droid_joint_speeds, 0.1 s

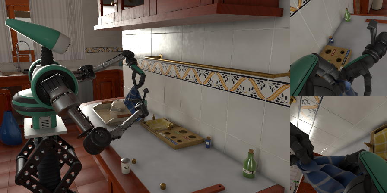R joints 28 36 -31 100 112 -43 39, 480 -8 230, -29 95 8, 92 30 -25, 49, tips 15 15 124, 21 79 125, 4 78 125, -13 79 122, -28 80 109. L joints 85 28 -60 82 96 -81 12, 501 0 310, -35 -18 -92, -66 75 10, 0, tips 19 -49 121, 21 -61 127, 5 -50 123, -13 -50 122, -27 -51 109. Torso joints 334. Base. Camera -87 -1312 591, 43 87 -23, 90 -45 -1

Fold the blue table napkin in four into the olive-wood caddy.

[0.00, 0.00, 0.00, 0.00, 0.00, 0.00, 0.00, 0.50, 0.000, 0.000, 0.000, 0.000, 0.000, 0.000, 0.000, 0.000, 0.000, 0.000, 0.000, 0.000, 0.000, 0.000, 0.000, 0.00, 0.00, 0.00, 0.00, 0.00, 0.00, 0.00, 1.00, 0.000, 0.000, 0.000, 0.000, 0.000, 0.000, 0.000, 0.000, 0.000, 0.000, 0.000, 0.000, 0.000, 0.000, 0.000, 0.000, 0.000, 0.000, 0.00]
